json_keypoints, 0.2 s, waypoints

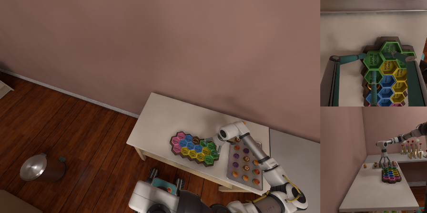R 459 -240 46, -2 1 -100, -86 50 2, 56, tips 0 -31 198, 31 19 199, -31 19 199. Base. Camera 61 15 1087, 48 19 -85, 35 -94 -1
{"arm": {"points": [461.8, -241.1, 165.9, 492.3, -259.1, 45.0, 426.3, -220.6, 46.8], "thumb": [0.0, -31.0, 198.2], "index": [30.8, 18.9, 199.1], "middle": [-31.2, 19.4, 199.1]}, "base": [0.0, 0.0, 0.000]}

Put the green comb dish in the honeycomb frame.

{"arm": {"points": [462.0, -241.5, 158.1, 486.0, -255.6, 37.4, 432.9, -224.6, 38.9], "thumb": [0.0, -6.5, 191.6], "index": [-6.2, -2.3, 187.0], "middle": [6.6, -0.9, 186.1]}}
